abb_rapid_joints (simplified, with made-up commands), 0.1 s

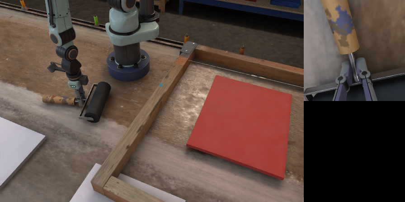R joints 61 40 5 137 4 3 62, 139 -211 805, 0 0 -100, -88 48 0, 7. Camera 798 -194 1424, -65 24 -72, 36 93 -2
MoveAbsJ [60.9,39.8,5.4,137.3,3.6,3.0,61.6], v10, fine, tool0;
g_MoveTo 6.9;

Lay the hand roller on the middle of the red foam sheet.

MoveAbsJ [61.0,33.4,5.6,138.5,3.3,8.1,61.8], v300, fine, tool0;
g_MoveTo 0.3;
